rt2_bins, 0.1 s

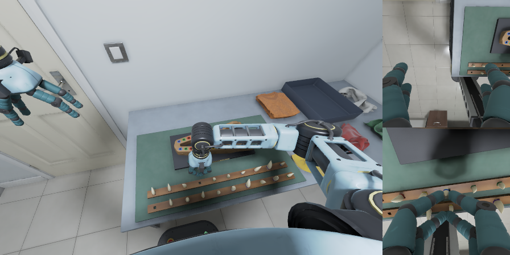R 343 -94 131, -7 2 -100, -14 -99 -1, 3, tips 19 -10 130, 19 10 131, -19 5 130, -19 -6 130. L 468 301 430, 0 0 -100, 0 -100 0, 112, tips 19 66 131, 19 -66 131, -19 -66 131, -19 66 131. Base. Head -12 52. Camera 127 -15 709, 60 -13 -79, -21 -98 0

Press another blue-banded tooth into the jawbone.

0 138 111 128 128 128 90 255 128 128 128 128 128 128 128 128 128 128 128 128 128 128 128 128 128 128 0 128 128 128 128 128 128 128 128 128 128 128 128 128 128 128 128 128
